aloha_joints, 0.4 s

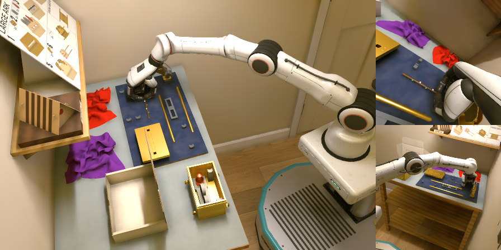R joints 55 66 39 15 57 -69, 623 -631 9, 0 0 -100, 96 -27 1, 0, tips 24 53 155, 26 76 157, 9 62 99, -14 57 88, -30 57 80. Torso joints 459. Camera 885 507 1136, -25 -61 -76, -89 44 -6
[0.962, 1.152, 0.673, 0.265, 0.997, -1.211, 0.00, 0.024, 0.053, 0.155, 0.026, 0.076, 0.157, 0.009, 0.062, 0.099, -0.014, 0.057, 0.088, -0.030, 0.057, 0.080, 0.459]

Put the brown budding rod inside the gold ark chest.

[0.961, 1.112, 0.675, 0.237, 1.035, -1.196, 0.00, 0.025, 0.060, 0.151, 0.027, 0.070, 0.154, 0.009, 0.061, 0.092, -0.015, 0.058, 0.082, -0.030, 0.058, 0.075, 0.459]
